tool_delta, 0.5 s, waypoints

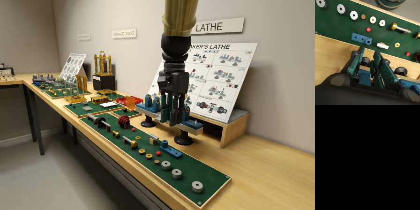R 52 203 542, 0 100 0, -69 0 73, 27. Base. Camera 305, 1 29 96, 100 -3 0

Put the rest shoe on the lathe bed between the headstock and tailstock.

R531495538500500500500 B500500500
